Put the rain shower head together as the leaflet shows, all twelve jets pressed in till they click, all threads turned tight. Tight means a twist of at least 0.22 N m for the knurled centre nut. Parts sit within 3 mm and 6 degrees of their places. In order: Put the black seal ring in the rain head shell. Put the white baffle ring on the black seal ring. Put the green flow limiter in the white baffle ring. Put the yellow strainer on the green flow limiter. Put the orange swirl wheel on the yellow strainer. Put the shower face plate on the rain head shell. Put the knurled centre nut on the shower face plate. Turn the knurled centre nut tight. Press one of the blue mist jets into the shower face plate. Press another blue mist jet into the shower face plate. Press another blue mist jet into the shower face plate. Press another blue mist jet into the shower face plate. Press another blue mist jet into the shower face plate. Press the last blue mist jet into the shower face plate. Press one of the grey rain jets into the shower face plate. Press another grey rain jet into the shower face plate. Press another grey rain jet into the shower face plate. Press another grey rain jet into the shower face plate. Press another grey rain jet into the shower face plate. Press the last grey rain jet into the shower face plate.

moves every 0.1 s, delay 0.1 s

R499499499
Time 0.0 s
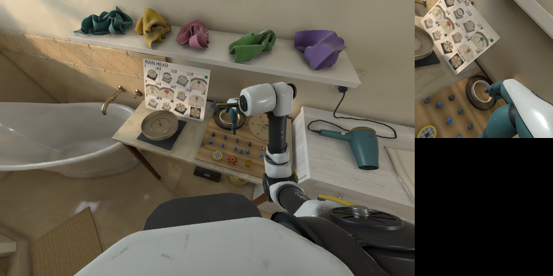C556 R521609340499600500490500599096t515488623i521606624m504606625r487607622l472604602e556620275 E494556

B495502500
B483507500
B470514500
R496495492 B461518500
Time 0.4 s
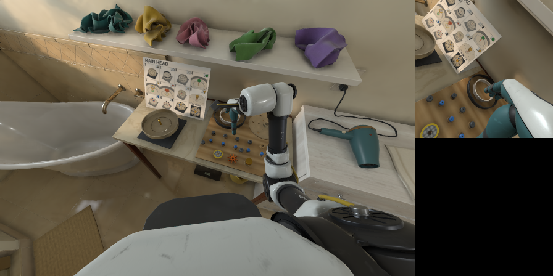C556 R521610339499600499490501599096t515488623i521606624m504606625r487607622l472604602e555620272 E494556

B459518501
B466514501
B481508500
hold
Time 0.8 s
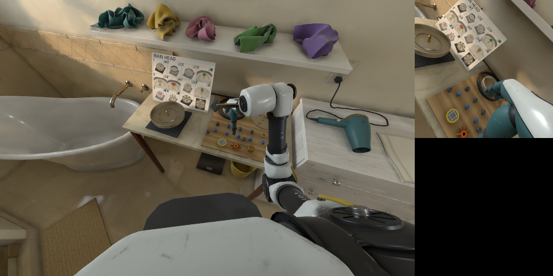C555 R522608342500600501490499599096t515488623i521606624m504606625r487607622l472604602e558620280 E494556

hold
hold
hold
hold
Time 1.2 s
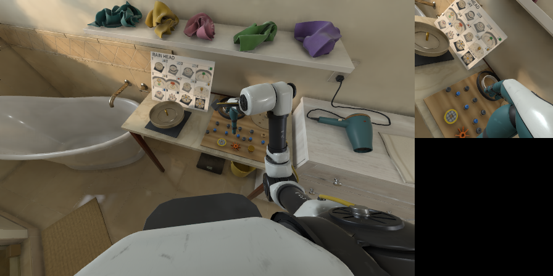C556 R521610340499600499490501599096t515488623i521606624m504606625r487607622l472604602e556620274 E494556

hold
hold
hold
hold
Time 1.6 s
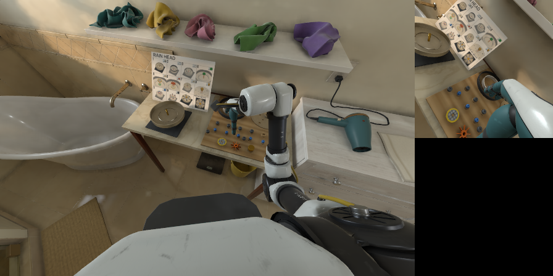C556 R521609340499600500490500599096t515488623i521606624m504606625r487607622l472604602e557620276 E494556

hold
R498498499
R498492498e502494500
R499484498e503486499
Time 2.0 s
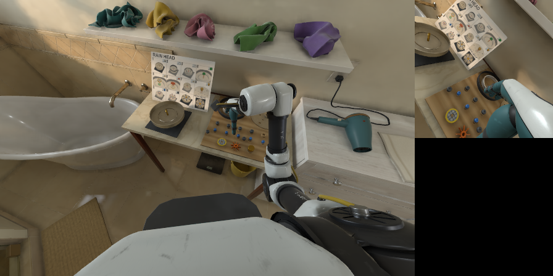C556 R521609340499600500490500599096t515488623i521606624m504606625r487607622l472604602e556620276 E494556

R499479499e503479499
R499481500e502480497
R499488499e502487497
R499495499
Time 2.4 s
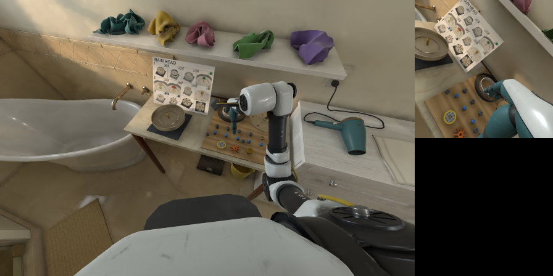C556 R521609341499600500490500599096t515488623i521606624m504606625r487607622l472604602e556620276 E494556

hold
hold
hold
hold
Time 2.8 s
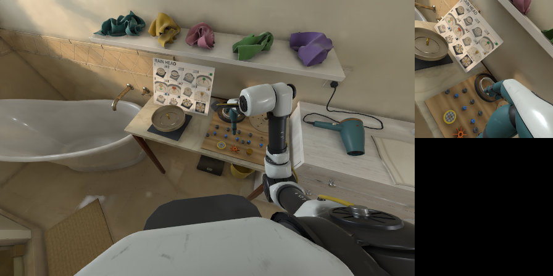C556 R521609341499600500490500599096t515488623i521606624m504606625r487607622l472604602e556620276 E494556

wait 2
R498499499500500501500
R497499498500500502500
R496500497500500503500
R496500497500500503500
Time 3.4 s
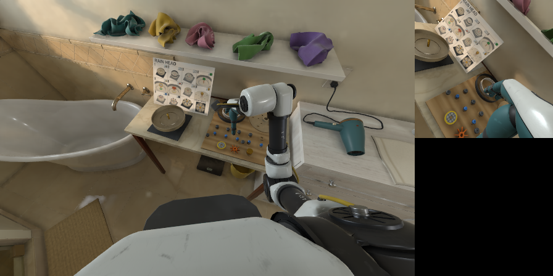C556 R520609340497600500490500599096t515488623i521606624m504606625r487607622l472604602e557620275 E494556

R495501496500499504500
R494501495499499506500
R493502494499500507500
R492502492498500508500
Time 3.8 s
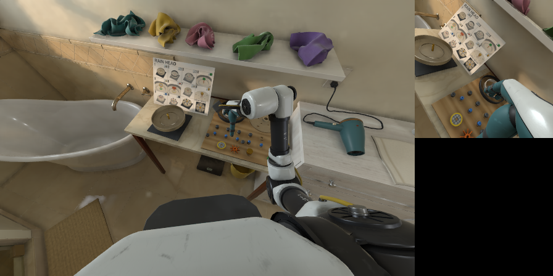C556 R518611339489599499489500599096t515488623i521606624m504606625r487607622l472604602e560620273 E494556

R491502491498500510500
R490501490497500511500
R489501488496500512500
R489500487495500513500
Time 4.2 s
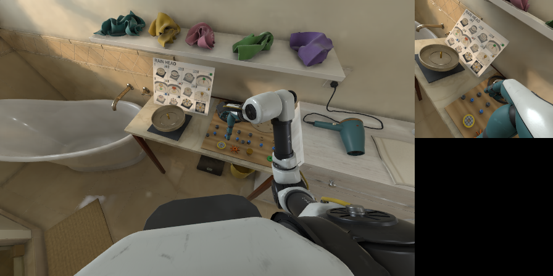C556 R514612335474597495489502599096t515488623i521606624m504606625r487607622l472604602e564621270 E494556

R489500485494501515500
R489498483493501516500
R488496481491501517500
R488494480490502518500
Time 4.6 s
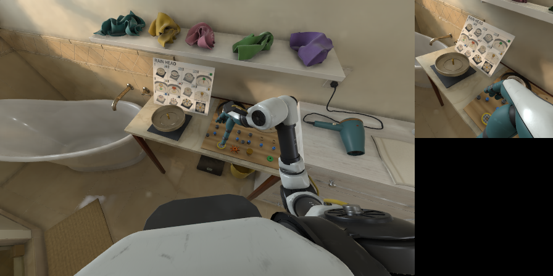C556 R509611328454588486489510599096t515488623i521606624m504606625r487607622l472604602e571620265 E494556

R489493479488503519500
R490490478486503520500
R491487477483503521500
R493484478481504522500
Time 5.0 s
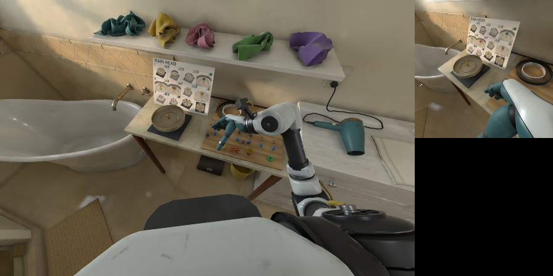C556 R504607318431567474488525596096t515488623i521606624m504606625r487607622l472604602e579619259 E494556

R494481478479505522500
R496479479476506522500
R498475481474506523500
R501473484472507523500
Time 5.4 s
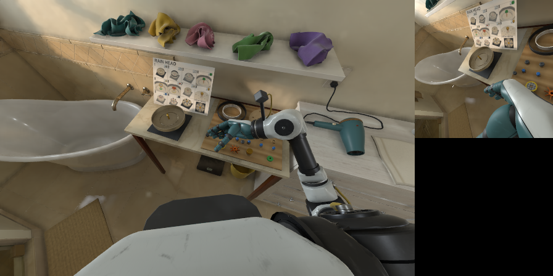C556 R502597310412531464483551585096t515488623i521606624m504606625r487607622l472604602e587615253 E494556

R504471488469507523500
R507470492466508523500
R509470497464508523500
R512470502463509522500
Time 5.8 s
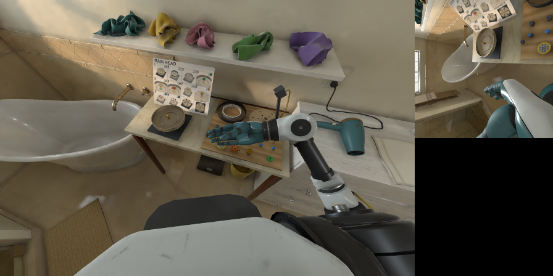C556 R505583306405485471471577557096t515488623i521606624m504606625r487607622l472604602e596609247 E494556

R515471508460509522500
R517474513458509521500
R519478518457509521500
R521482522455509521500
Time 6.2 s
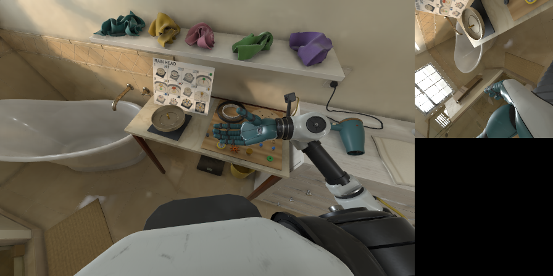C556 R513571312414449504450586513096t515488623i521606624m504606625r487607622l472604602e604601243 E494556

R522488525454509521500
R522495526453508520500
R523501526453507520500
R523507526453507520500
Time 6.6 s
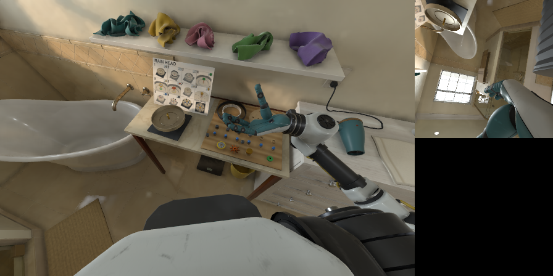C556 R524568324433445550427560469096t515488623i521606624m504606625r487607622l472604602e610592239 E494556

R522514525453507520500
R521519523454506521500
R521523521455506521500
R521528520455507521500
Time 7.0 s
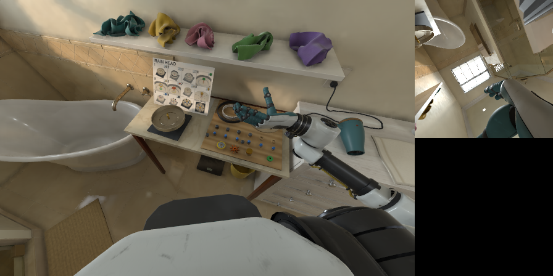C556 R534577335452474584413508452096t515488623i521606624m504606625r487607622l472604602e614585236 E494556

R520533518456509521500e505489493
R520538516456511521500e503492493
R520543515455514519500e502495493
R520547514456516517500e500500494
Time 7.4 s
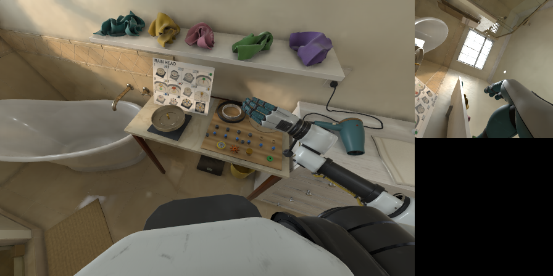C556 R544595342466520592413457477096t515488623i521606624m504606625r487607622l472604602e616581234 E494556

R518546511461517513500e498504494
R516543508467516508500
R513536505472514504500
R510531502475513502500
